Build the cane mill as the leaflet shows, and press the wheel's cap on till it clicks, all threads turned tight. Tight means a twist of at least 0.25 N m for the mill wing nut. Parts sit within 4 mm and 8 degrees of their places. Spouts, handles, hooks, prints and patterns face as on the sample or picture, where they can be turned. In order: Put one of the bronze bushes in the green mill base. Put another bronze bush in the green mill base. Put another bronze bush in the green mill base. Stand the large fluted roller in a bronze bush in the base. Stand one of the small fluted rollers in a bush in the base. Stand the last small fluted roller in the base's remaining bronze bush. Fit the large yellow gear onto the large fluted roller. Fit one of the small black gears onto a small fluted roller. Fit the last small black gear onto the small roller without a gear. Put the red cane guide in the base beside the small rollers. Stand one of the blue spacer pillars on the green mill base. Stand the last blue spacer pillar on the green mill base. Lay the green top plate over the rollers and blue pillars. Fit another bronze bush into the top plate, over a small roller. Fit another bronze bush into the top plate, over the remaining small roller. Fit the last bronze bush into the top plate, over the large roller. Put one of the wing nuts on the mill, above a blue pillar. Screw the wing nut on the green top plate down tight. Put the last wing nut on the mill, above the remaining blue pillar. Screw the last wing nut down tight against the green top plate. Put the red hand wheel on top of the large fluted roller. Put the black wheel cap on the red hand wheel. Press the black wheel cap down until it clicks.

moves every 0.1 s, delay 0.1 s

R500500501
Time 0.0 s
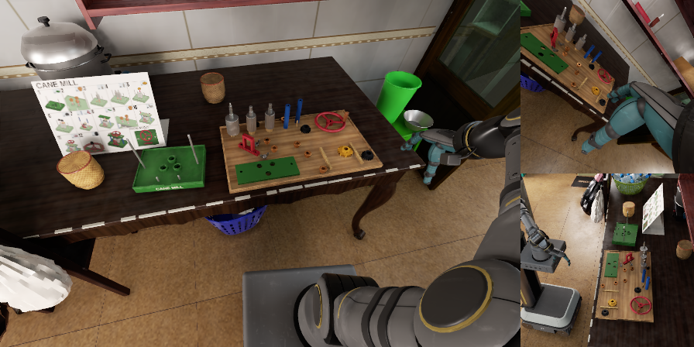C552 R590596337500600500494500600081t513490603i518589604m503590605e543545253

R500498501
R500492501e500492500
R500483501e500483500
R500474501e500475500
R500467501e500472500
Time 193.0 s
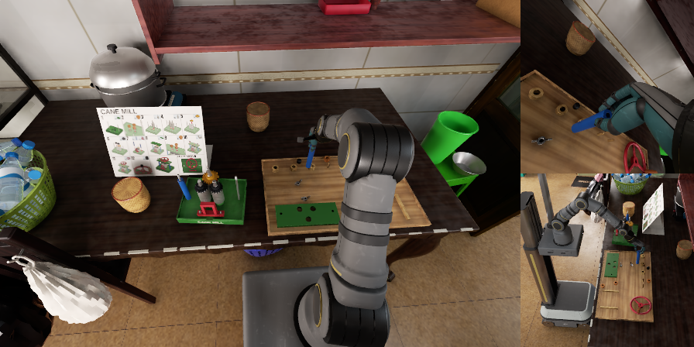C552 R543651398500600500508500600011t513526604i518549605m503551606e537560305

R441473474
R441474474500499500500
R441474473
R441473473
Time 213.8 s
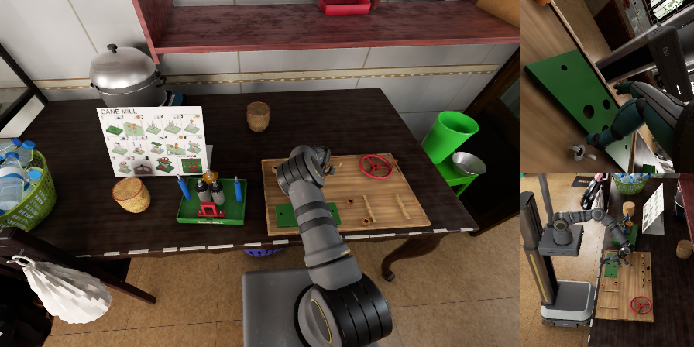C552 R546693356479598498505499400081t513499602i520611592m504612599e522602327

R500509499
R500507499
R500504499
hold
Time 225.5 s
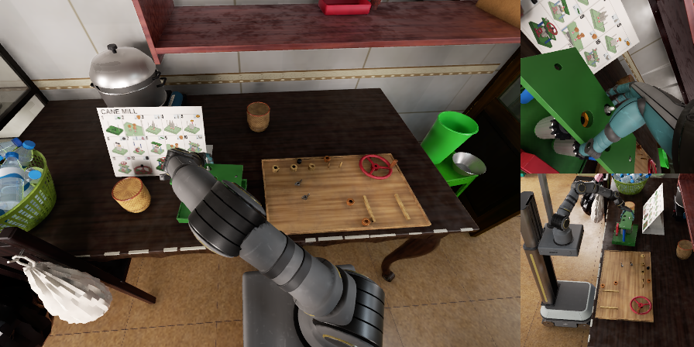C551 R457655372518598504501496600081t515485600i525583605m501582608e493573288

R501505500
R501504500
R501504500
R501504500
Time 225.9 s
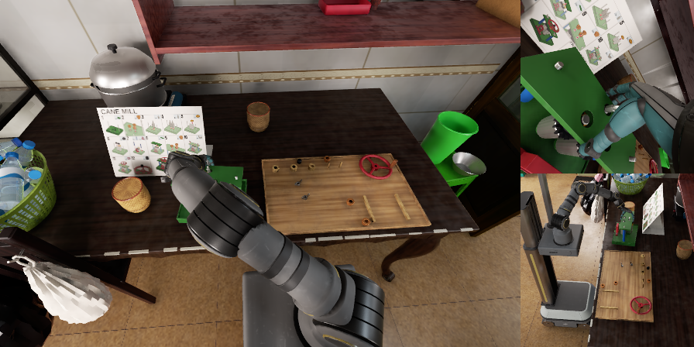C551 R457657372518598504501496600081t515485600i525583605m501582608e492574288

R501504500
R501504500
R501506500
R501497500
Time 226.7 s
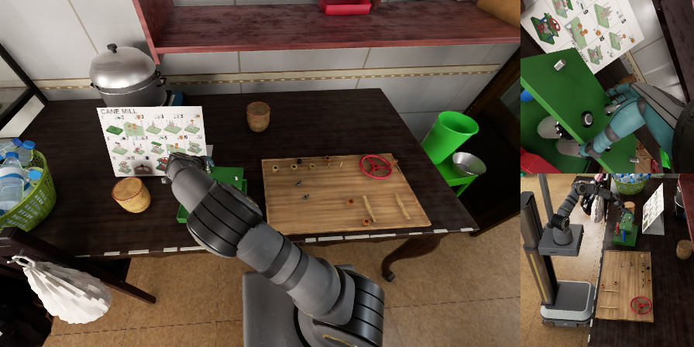C551 R458658372518598504501496600081t515485600i525583605m501582608e492574288

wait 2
R501496501
hold
R500497501
R499498500
R499498499
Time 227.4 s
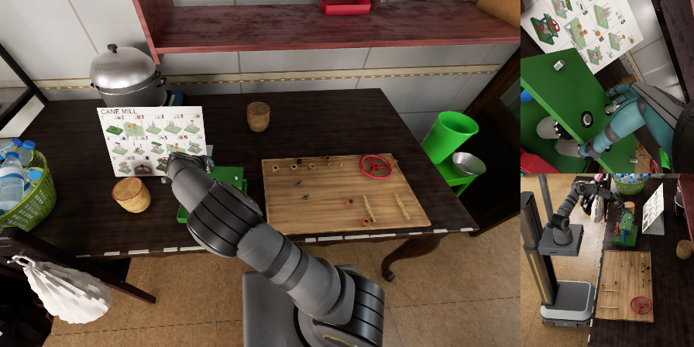C551 R457658373518598504501496600081t515485600i526583605m501582608e492574288

hold
R501498498
R502498498
hold
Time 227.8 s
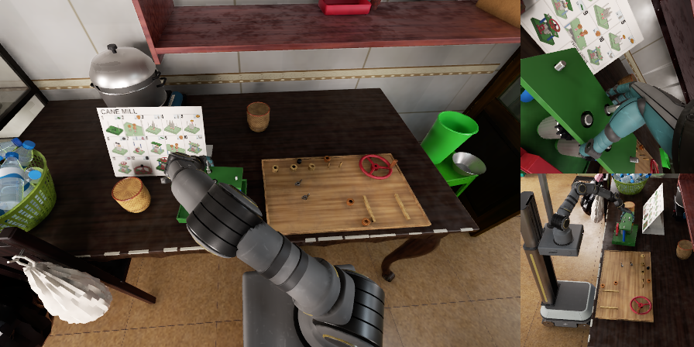C551 R457658372518598504501496600081t515485600i526583605m501582608e492574288

R503497500
R503498501
R502498502
R501498502
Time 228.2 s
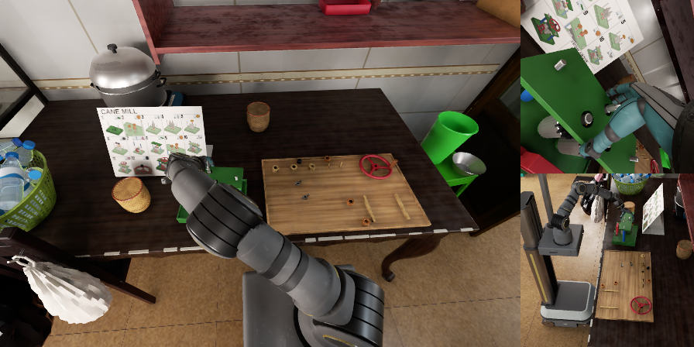C551 R458658372518598504501496600081t515485600i526583605m501582608e492574288

R500498501
R500498500
hold
hold
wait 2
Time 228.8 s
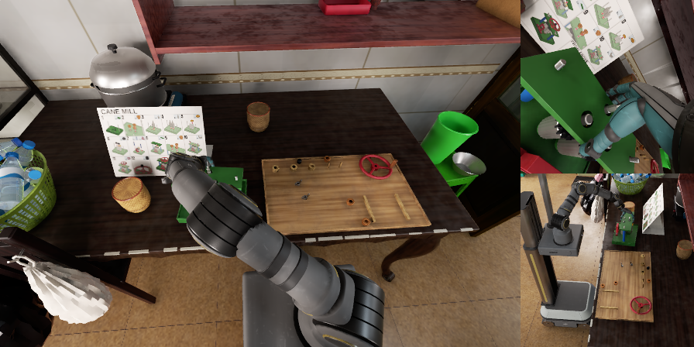C551 R457658372518598504501496600081t515485600i526583605m501582608e492575288

R501498499
R501499499
R501501500
R501502500
R501502500
R501501500
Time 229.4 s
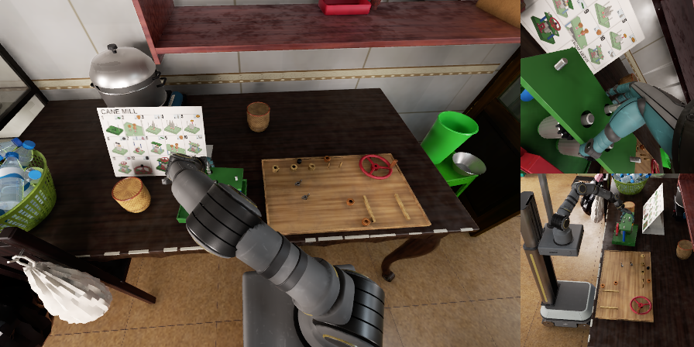C551 R457659372518598504501496600081t515485600i526583605m501582608e491575288

hold
R501501500
R501498500
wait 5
R501500500
Rt498514503i499486502m500482499
Rt498505502i498500499m500492498
Rt497494498i498516492m501509494
Rt501486492i496522488m502522488
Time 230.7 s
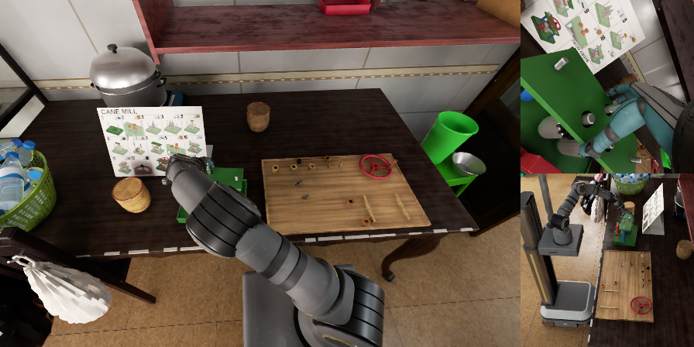C551 R457659372518598504501496600081t515484600i525583605m500582607e491575288

Rt501486490i495524486m502525487
Rt498489490i494515490m502519490
Rt498493493m502511492
Rm501505496
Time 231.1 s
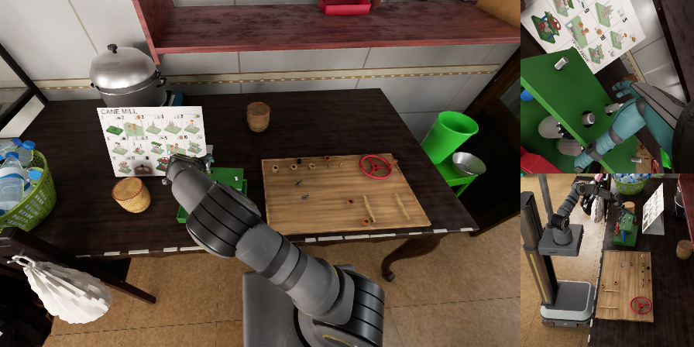C551 R457659372518598504501496600081t514470591i519608591m503607594e491575288

Rt499500500i500499501m501499501
R501496500t500507506i500493506m500492507
R501492500t500512509i500488509m500489509
R501483500i500488509m500488509
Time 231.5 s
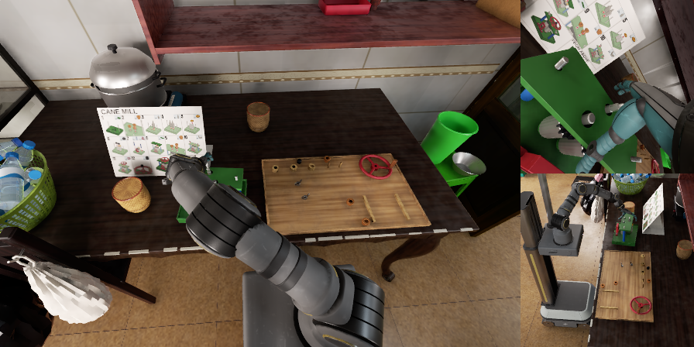C551 R457659372518598504501496600081t513470591i518608592m504607594e491575288

R501474501t500508505i500487508m500487507
R504468502i500488507m500487506
R509467503500499501500t500504502i500487505m500487503
R521476507499498501500t500505503i500487503m500489502
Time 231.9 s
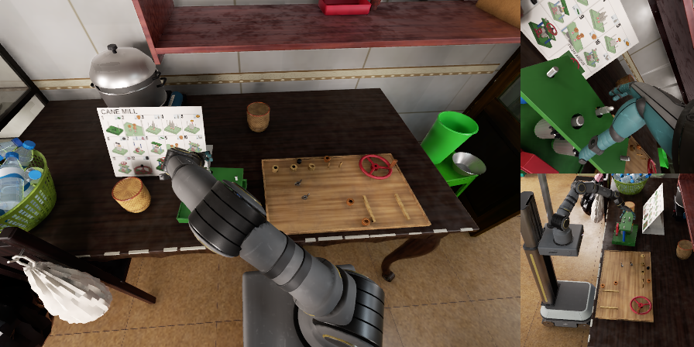C551 R457652373518598504501496600081t513481599i518593602m504592603e493572288

R536486512499497502500t500506503i500490501m500489500
R550496518499497503500t500507503i500490500m500487500
R560502522499496504500t500508503i500488500m500488500
R565506523499496504500t500511502i500487500m500488500
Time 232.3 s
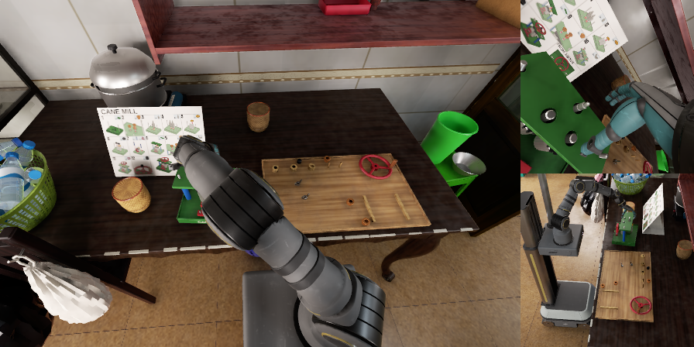C551 R467646376516599504498497600078t513488602i518579605m504578605e500565288

R566507524499495504500i500489500m500493500
R567508521499495504500t500511500i500495500m500495500
R568510518499496504500t500512500i500497500m500496500
R568513512499497504500t500512500
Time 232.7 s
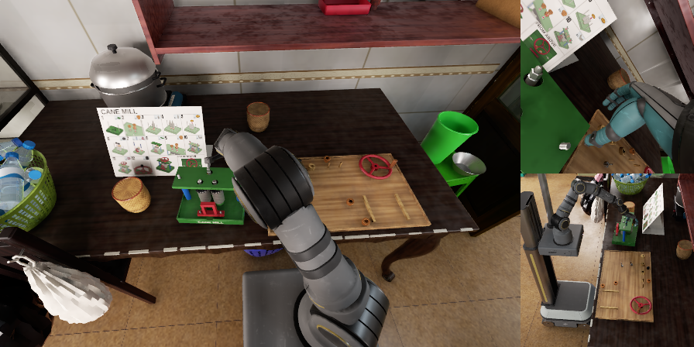C551 R491649384511599503492498600053t513501604i518565605m504567605e513559295

R568515509499497503500t500505500m500499500
R568517505499497503500t500513499i500491498m500495499
R568519502499497502500t500503500i500499500m499500500
R567521499499498502500t500505500
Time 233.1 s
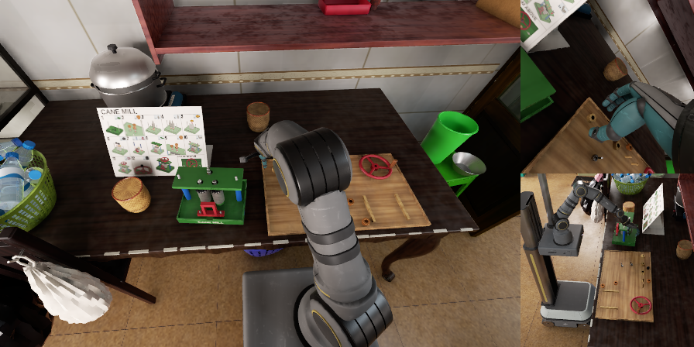C552 R506655386508600502489499599041t513510604i518563605m504564605e518559300

R567523496500498502500i500504501
R566524494m500501500
R566524493500498502500i500501500
R566524491
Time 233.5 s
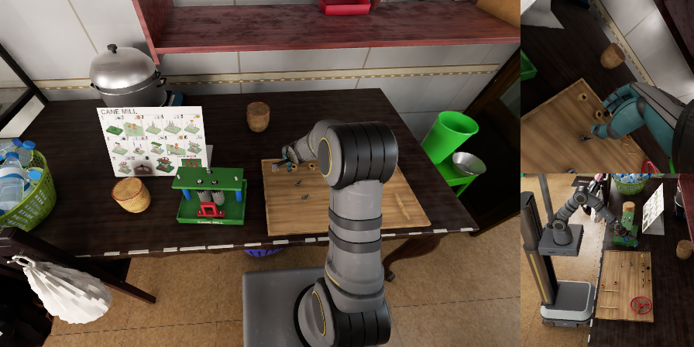C552 R530664385505600502487499599037t513514604i518563605m503564605e539560305

R566524490499499502500
R566524487499499502500
R566523485499499502500
R566522481499498502500
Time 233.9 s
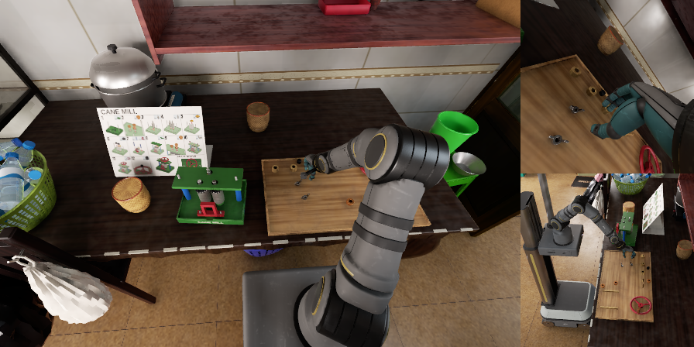C552 R551672381503600501485500599037t513515604i518564605m503564605e561566305

R565521478
R563520474500499502500
R561518471500499502500
R555517470
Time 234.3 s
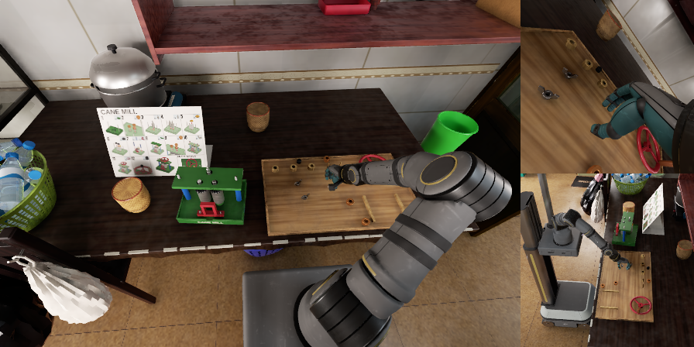C552 R569678375502600500483500598037t513515604i518564605m503564605e578573297

R548516473500499501500
R534516479
R521514488
R509510494
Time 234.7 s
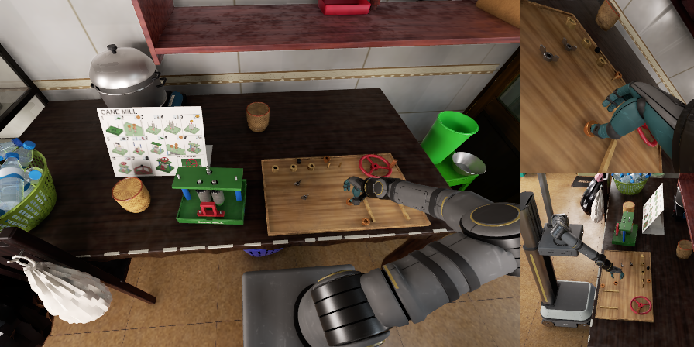C552 R587684366500600500481500598037t513515604i518564605m503564605e595587281

hold
hold
hold
hold
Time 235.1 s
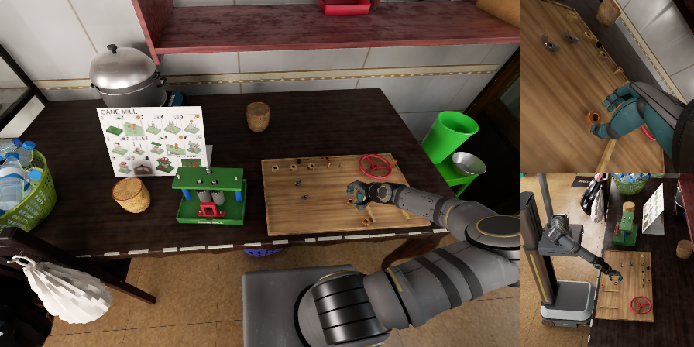C552 R588686364500600500481500598037t513515604i518564605m503564605e595588280

hold
hold
R499500501
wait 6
R500503501
R500507502
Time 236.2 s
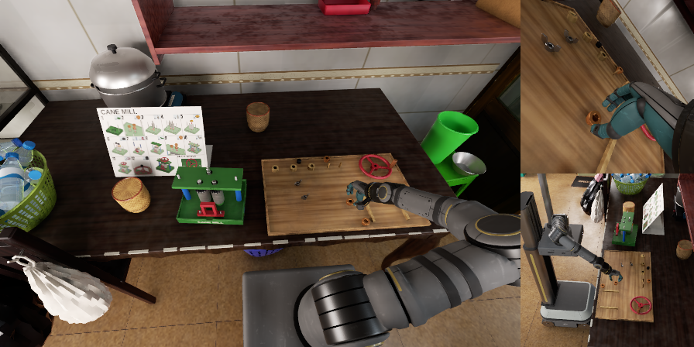C552 R588686365500600500481500598037t513515604i518564605m503564605e595588281

R500512503500500501500
R500515503
R500515502
R500512501
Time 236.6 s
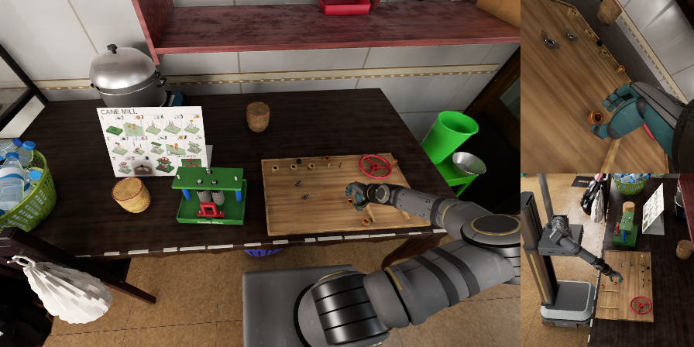C552 R588690365499600500481500598037t513515604i518564605m503564605e596591282

R499508500
hold
hold
hold
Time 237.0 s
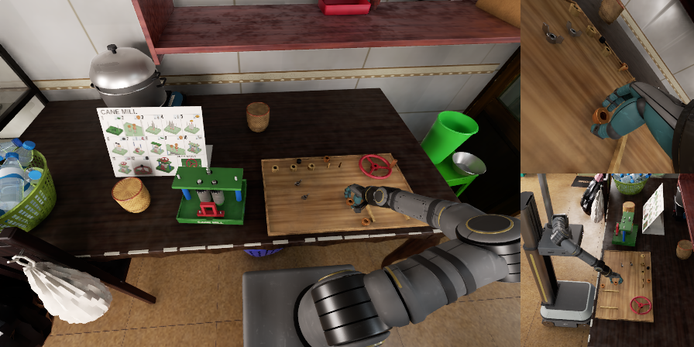C552 R588693365499600500481500598037t513515604i518564605m503564605e596592283

Rt500503500i500498500m500498500
Rt500505500i500495500m500496500
Rm500496500
Rt500504500i500495500m500496500
Rt500504500i500495500m500496500
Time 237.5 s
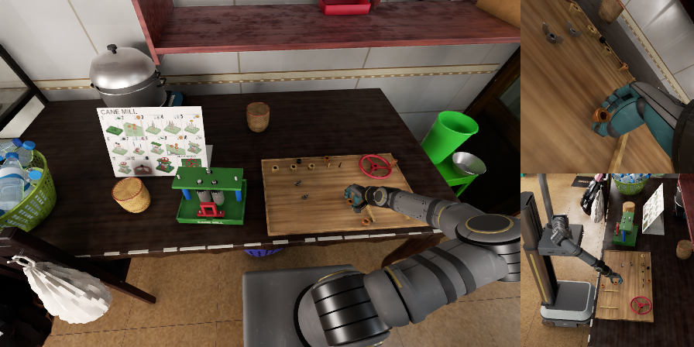C552 R588693365499600500481500598028t513519604i518559605m503560605e596592283

Ri500495500m500496500
Rt500504500i500495500m500496500
Rt500499500i500501500m500496500
Ri500501500m500496500
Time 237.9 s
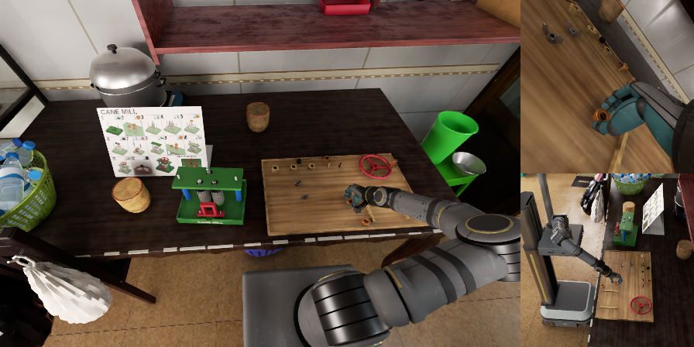C552 R588693365499600500481500598023t513521605i518556606m503557605e596592283

Rt500506499i500496499m500499500
Rt501514497i500490498m500498499
Ri500491498
Rt501514496i499492497m501497498
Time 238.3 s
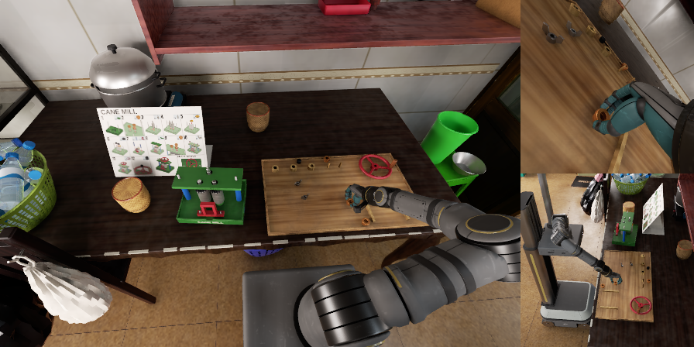C552 R588693365499600500481500598021t513522605i518554605m503556605e596592283

Rt501514496i499491497m501496498
Rt501515496i499490497m501495498
Rt501515496
Ri500489497
Rt501516496
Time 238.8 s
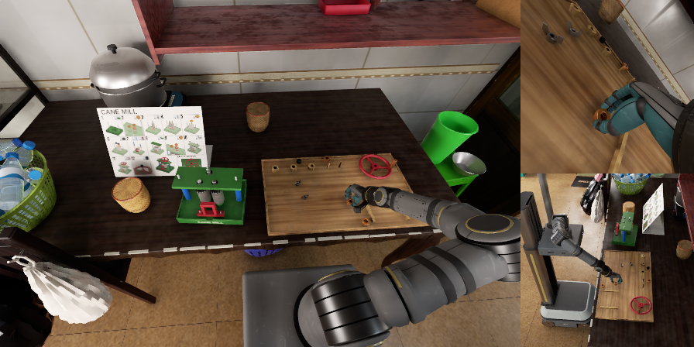C552 R588693365499600500481500598020t513522604i518554605m504556605e596592283

Rt501517495m500494498
R500498501t502517495i499489497
R500496501
R496490502t502518494i499488496
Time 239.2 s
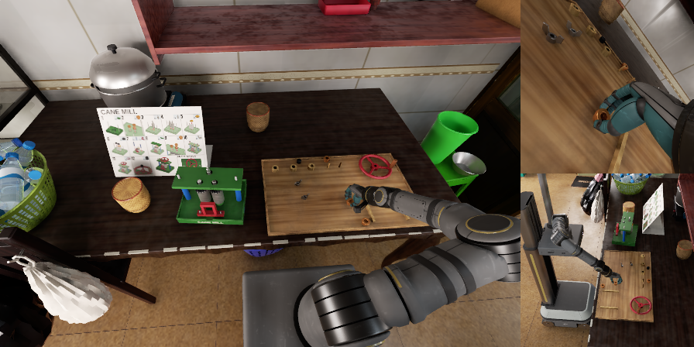C552 R588693365499600500481500598020t513523604i519554605m504556605e596592283

R489484505
R477478511m500493498
R463475518t503519494
R451474522i498488496
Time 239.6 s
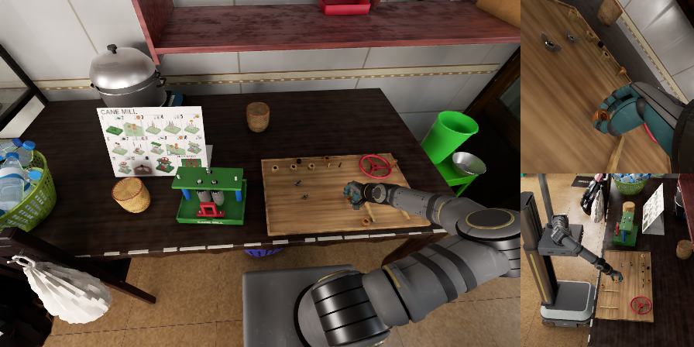C552 R585689367500600500481500598019t513523604i519554605m503556605e594588285

R443473524i498487496
R439472522t502520493
R437471519500499500500
R436471516
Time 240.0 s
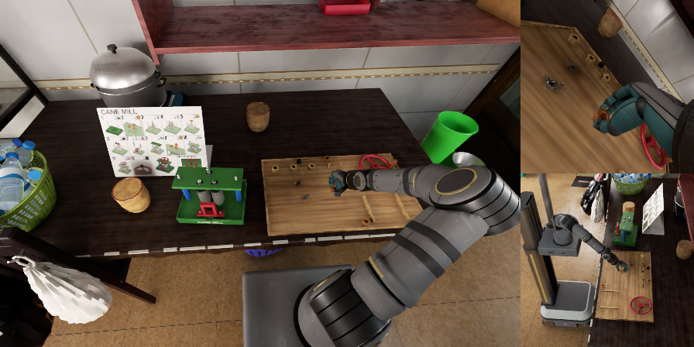C552 R568680374500600500481500598019t514523604i517554606m503555605e579575297

R436472514
R435472512
R435472511
R435471509
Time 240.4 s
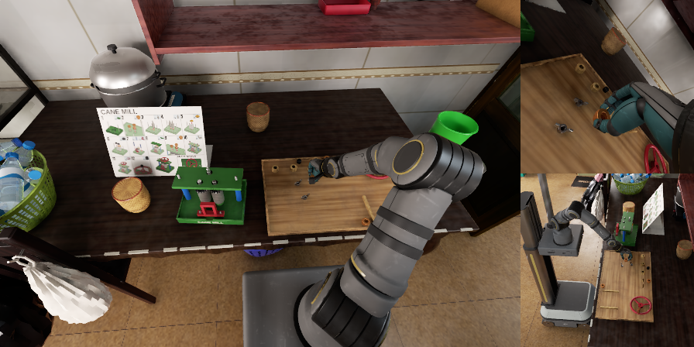C552 R547671379500600500480500598019t514523604i517554606m503556605e561565303

R434472507
R434473504500499500500
R433474501
R433475498
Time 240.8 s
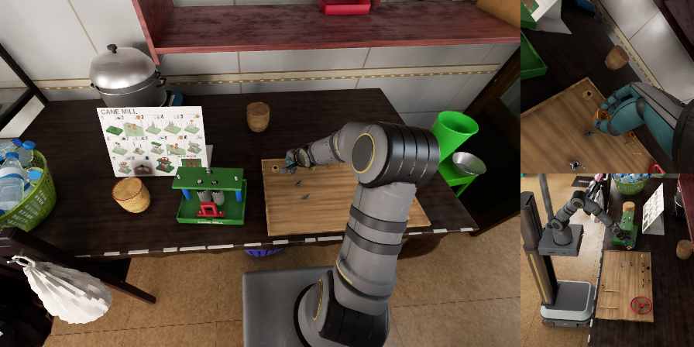C552 R525662382500600500480500598019t514523604i517554606m503556605e543559303

R433475496
R433477493e462495486
R433478489
R433481486500499500500
